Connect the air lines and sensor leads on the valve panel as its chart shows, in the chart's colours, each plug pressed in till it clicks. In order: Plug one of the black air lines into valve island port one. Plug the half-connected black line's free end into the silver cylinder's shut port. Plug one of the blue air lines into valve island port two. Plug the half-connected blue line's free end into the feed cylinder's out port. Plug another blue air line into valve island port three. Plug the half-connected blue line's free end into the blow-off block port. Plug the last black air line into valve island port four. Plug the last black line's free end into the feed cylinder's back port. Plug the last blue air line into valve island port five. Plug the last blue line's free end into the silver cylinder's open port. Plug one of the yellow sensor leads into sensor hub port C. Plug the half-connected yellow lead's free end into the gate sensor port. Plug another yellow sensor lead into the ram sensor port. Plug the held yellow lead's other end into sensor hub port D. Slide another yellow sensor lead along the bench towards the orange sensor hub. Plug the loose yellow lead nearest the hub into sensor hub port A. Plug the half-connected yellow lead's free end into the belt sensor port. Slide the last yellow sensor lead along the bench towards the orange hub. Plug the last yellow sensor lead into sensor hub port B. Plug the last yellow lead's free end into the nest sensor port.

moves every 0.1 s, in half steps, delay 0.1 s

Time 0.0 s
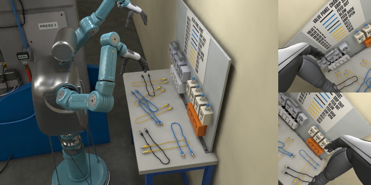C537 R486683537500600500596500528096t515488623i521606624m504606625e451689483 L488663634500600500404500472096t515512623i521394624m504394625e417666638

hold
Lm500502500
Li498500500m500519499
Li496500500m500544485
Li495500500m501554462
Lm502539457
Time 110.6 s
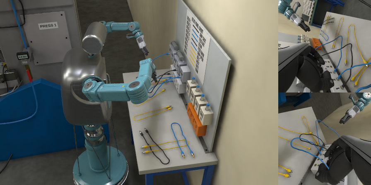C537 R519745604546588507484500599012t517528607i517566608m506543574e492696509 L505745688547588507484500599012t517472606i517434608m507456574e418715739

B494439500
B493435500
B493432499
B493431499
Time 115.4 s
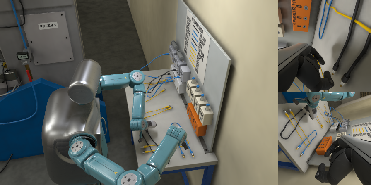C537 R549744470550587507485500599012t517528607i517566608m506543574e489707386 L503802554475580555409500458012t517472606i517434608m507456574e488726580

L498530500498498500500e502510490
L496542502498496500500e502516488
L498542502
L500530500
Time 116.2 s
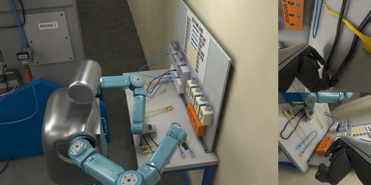C537 R549744470550587507485500599012t517528607i517566608m506543574e489707386 L503810553473580553410499457009t513470606i518437608m507456574e488730578

Lt504497500i500505500
Lt505497500i500505500
Lt505497500i501505500
Lt505497500
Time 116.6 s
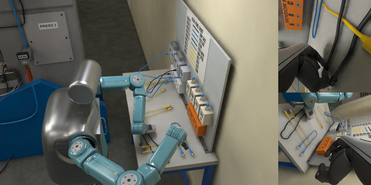C537 R549744470549587507485500599012t517528607i517566608m506543574e489707386 L503810553473580553410498457003t513467606i518442608m507456574e488730578

Lt505495498i501506497m500500499
Lt506488494i502512492m500500497
Lt506483490i503517488
L498496502m500500497
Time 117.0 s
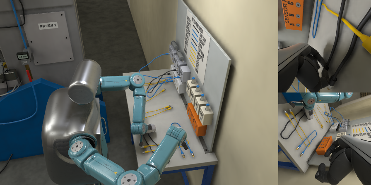C537 R549744470550587507485500599012t517528607i517566608m506543574e489707386 L503810553473580553410499457002t513466606i519443609m507456572e488730578

L500474498m500500497
L504450494m500500497e504462498
L504440492t503486491i502513491m500500497e506440490
L502452492t503491494i501509494m500500497e504448490
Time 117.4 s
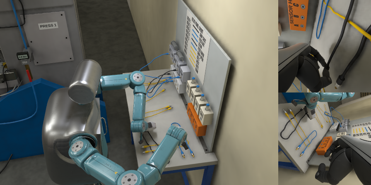C537 R549744470549587507485500599012t517528607i517566608m506543574e489707386 L503803553474580553410500457002t516467607i519443608m507456569e488727578

L502476496t502493495i501507495m500500497
Lm500500497
Lm500500497
L500500500
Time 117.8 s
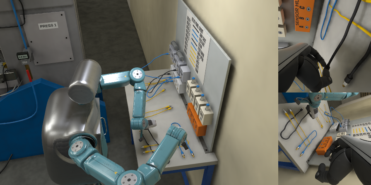C537 R549744470549587507485500599012t517528607i517566608m506543574e489707386 L503799552474580554410500457002t517467607i519443608m507456565e489720577

L498504504m500499498
L491520520
L483538535
L483550533
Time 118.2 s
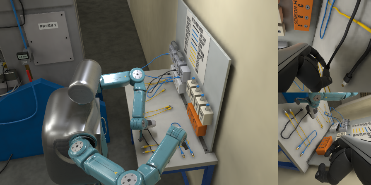C537 R549744470549587507485500599012t517528607i517566608m506543574e489707386 L502801555474580554410500457003t517467607i519443608m507455563e489721578

L487550524t500495497i501506497
L494534512t500498499i500502499
Lt500501500i500499500
L500502500t500502500
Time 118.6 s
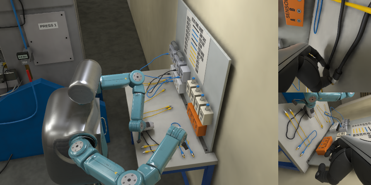C537 R549744470549587507485500599012t517528607i517566608m506543574e489707386 L500809559474580554410500457003t516467607i519443608m507455562e487727581

Lt500503500i500498500
Lt500503500i499497500
Lt500506501i499493500m500501502
Lt501506500m500501506
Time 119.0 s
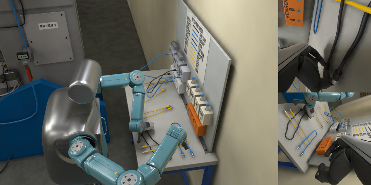C537 R549744470549587507485500599012t517528607i517566608m506543574e489707386 L500810559474580554410500457007t516470607i518440608m507455563e487727581

Lm500502507
Lm500501507
L500498500t501501500m499500506
L500484500
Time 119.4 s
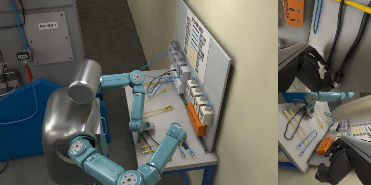C537 R549744470549587507485500599012t517528607i517566608m506543574e489707386 L500810559474580554410500457014t517475606i518435608m507457571e487727581

L500470500t501500500e500478504
L500462500t500498500e500470504
L500464500t500497500i499499500e500470502
L500478500e498486506
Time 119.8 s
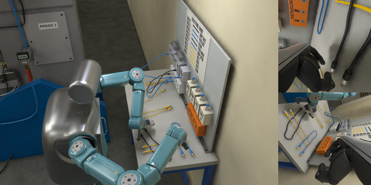C537 R549744470549587507485500599012t517528607i517566608m506543574e489707386 L500803559474580554410500457014t517474607i518434608m506457574e487723582

L500492500e500494500
Le500498500
hold
hold
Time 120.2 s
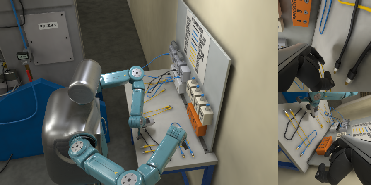C537 R549744470549587507485500599012t517528607i517566608m506543574e489707386 L500802559474580554410500457013t517473607i517434608m506457574e487721582

L502520490502492500500
L505540482502484500500
L503546484502486502500
L502540494
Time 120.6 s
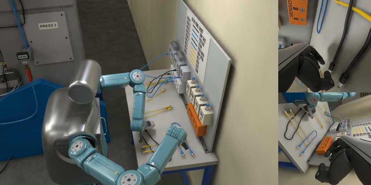C537 R549744470549587507485500599012t517528607i517566608m506543574e489707386 L500807556470580553413500451012t517473607i517434608m506457574e488725579

L500524500500498500500
Lt502498500i500503500
Lt504496500i501505500
Li501505500
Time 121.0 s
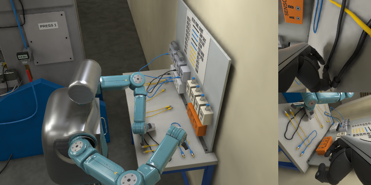C537 R549744470550587507485500599012t517528607i517566608m506543574e489707386 L501810556468579552414499449011t514471606i517435608m506457574e488728577

L496510502t504496500i501505500
Li500505500
Li500505500
Lt503498501i500505500
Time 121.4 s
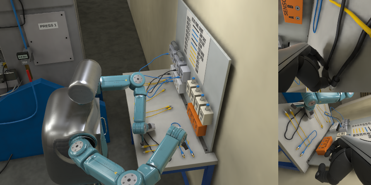C537 R549744470549587507485500599012t517528607i517566608m506543574e489707386 L501810556468579552414499449002t514466606i518441608m506457574e488729577

Lt504500500i501503498
Lt504493496i502509494m500500498
Lt505486492i503515490m500500497
L496502500t505484491i503517489m501500497
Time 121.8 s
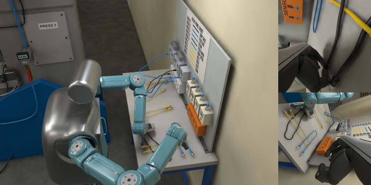C537 R549744470549587507485500599012t517528607i517566608m506543574e489707386 L501810556468579552414499449002t514466606i519442608m506457572e488729577

L498484498t505483490i503519488m501500497
L500460494m500500497
L504442492t504484491i503517489m500500497e502460502
L504444492t503488493i502513492m500500497e502460500
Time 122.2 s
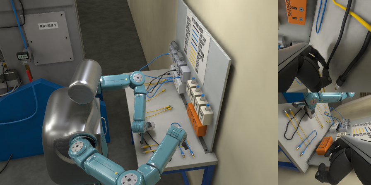C537 R549744470549587507485500599012t517528607i517566608m506543574e489707386 L501805555469580552414499449002t516466606i519442609m506457568e488727578

L504464496t502492496i501509495m500500497
Lt501492495m500500497
Lm500500497
L500500500m500499498
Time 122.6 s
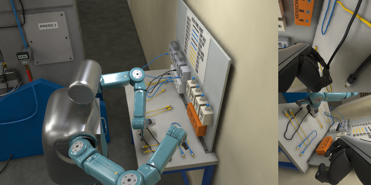C537 R549744470549587507485500599012t517528607i517566608m506543574e489707386 L501799554469579552414500449002t517466607i518443608m507457565e489721578

hold
L494510510e500494498
L485530527e498494504
L481544533e498506506
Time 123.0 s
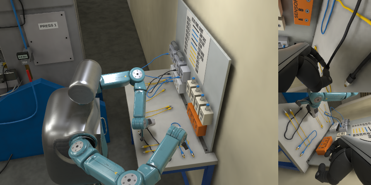C537 R549744470549587507485500599012t517528607i517566608m506543574e489707386 L501800556469579552414500449002t517466607i518443608m507456563e489721578

L483554527
L489544518t500496498i501505498
L496522508t500500501i500501500
Lt500501500i500499500
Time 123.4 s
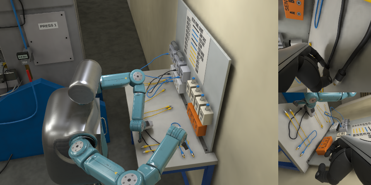C537 R549744470549587507485500599012t517528607i517566608m506543574e489707386 L498809561469579552414500449002t517467607i518443609m507456563e488724579

Lt500502500i500498500
Lt500503500i499497500
Lt500503500i499497500
Lt500505499i499493499m500501504
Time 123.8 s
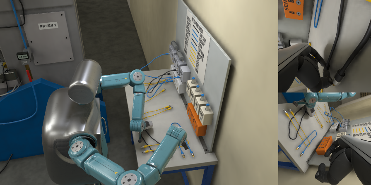C537 R549744470549587507485500599012t517528607i517566608m506543574e489707386 L498809561469579552414500449006t517469607i518440609m507456563e488725579

Lt500503499m500501507
Lt501501500m500501507
Lm500500506
L500492500m500499504
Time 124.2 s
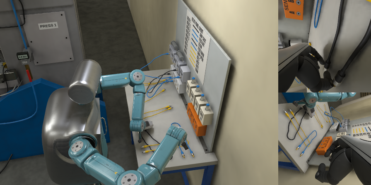C537 R549744470549587507485500599012t517528607i517566608m506543574e489707386 L498809561469579552414500449012t517472606i517434608m507457570e488725579

L500478500
L500466500m500500502
L500462500
L500470500
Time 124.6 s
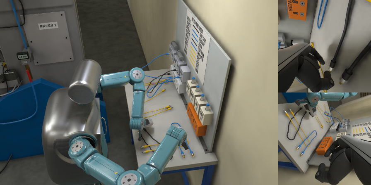C537 R549744470549587507485500599012t517528607i517566608m506543574e489707386 L498805561469580552414500449012t517472607i517434608m507457574e488722580

L500484500
hold
hold
L506510490500492500500
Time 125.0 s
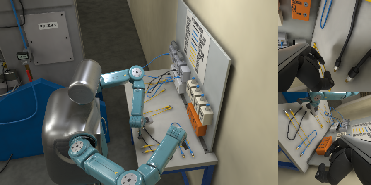C537 R549744470549587507485500599012t517528607i517566608m506543574e489707386 L498802561469579552414500449012t517472607i517434608m507457574e487719581

L509520482502486500500
L509528484502488500500
L506532490500494500500
L502534496500496500500
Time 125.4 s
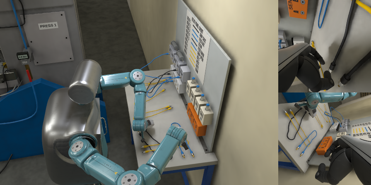C537 R549744470549587507485500599012t517528607i517566608m506543574e489707386 L499806558465579551418500443012t517472607i517434608m507457574e489723578

L500532498e503518486
L500520500
Lt503497500i500503500
Lt504495500i500505500
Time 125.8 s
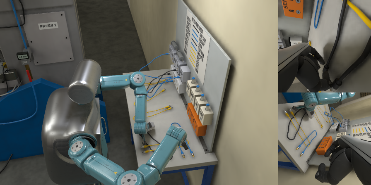C537 R549744470550587507485500599012t517528607i517566608m506543574e489707386 L500810557464579550419499442011t513471606i517434608m507457574e489726576

Li501505500
Li501505500
L496506502502502498500i501505500
Lt501499500
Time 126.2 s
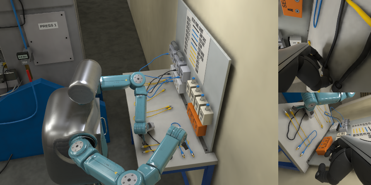C537 R549744470549587507485500599012t517528607i517566608m506543574e489707386 L499811558464579550419500442003t517467606i518439607m507457574e489727576

Lt501500499i500502499
Lt501493496i501508496m500500497
Lt502486492i503513492
Lt502485492i503514492m500500497
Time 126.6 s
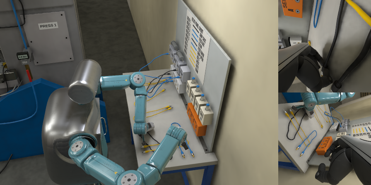C537 R549744470549587507485500599012t517528607i517566608m506543574e489707386 L499811558465579550419500442002t518466605i519441607m507457573e489727576

L498500498t502484491i501516491m500500497
L500484494t502484492m500500497
L504458494m500500497
L506442492t502487493i501513492m500500497
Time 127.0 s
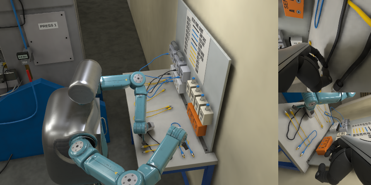C537 R549744470549587507485500599012t517528607i517566608m506543574e489707386 L499808557464579550418500442001t517465606i520442608m507457569e489726576

L504444492t502492496i500509495m500500497
L504464496t502494497i500508496m500500497
Lm500500497
L500498500i501507496m500499498
